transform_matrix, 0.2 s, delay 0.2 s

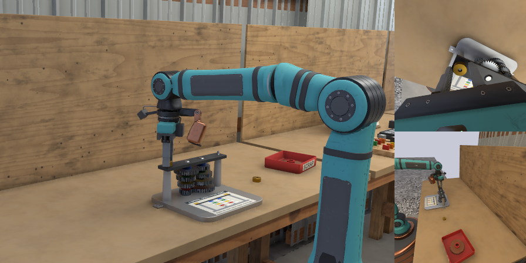R 586 21 138, 0 0 -100, 58 -82 0, 38. Camera -459 1051 525, 66 -73 -20, -74 -67 3
matrix: 0.817 0.576 0.000 0.586 0.576 -0.817 0.002 0.021 0.001 -0.002 -1.000 0.138; gripper: 0.038

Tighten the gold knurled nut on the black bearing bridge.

matrix: -0.039 0.999 -0.005 0.587 0.999 0.039 0.000 0.020 0.000 -0.005 -1.000 0.138
